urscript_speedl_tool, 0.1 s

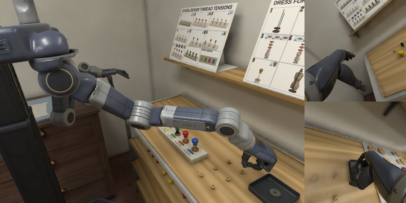R 318 515 529, 3 100 8, 100 -2 -10, 14, tips 18 26 107, 17 66 108, 7 45 64, -10 43 57, -22 42 52. L -231 388 1187, 45 87 21, -78 50 -37, 96, tips 15 12 123, 21 -106 124, 4 -106 125, -13 -107 122, -28 -104 102. Base. Camera 589, -3 41 91, 100 8 0

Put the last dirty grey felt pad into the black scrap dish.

speedl(in_tool([-0.137, 0.137, 0.050, -0.02, -0.04, 0.51]), a=5) # right
rq_move(255) # right
set_thumb([0.000, 0.000, 0.000]) # right
set_index([0.000, 0.000, 0.000]) # right
set_middle([0.000, 0.000, 0.000]) # right
set_ring([0.000, 0.000, 0.000]) # right
set_little([0.000, 0.000, 0.000]) # right
speedl(in_tool([0.000, 0.000, 0.000, 0.00, 0.00, 0.00]), a=5) # left
rq_move(0) # left
set_thumb([0.000, 0.000, 0.000]) # left
set_index([0.000, 0.000, 0.000]) # left
set_middle([0.000, 0.000, 0.000]) # left
set_ring([0.000, 0.000, 0.000]) # left
set_little([0.000, 0.000, 0.000]) # left
set_base([0.000, 0.000, 0.00])
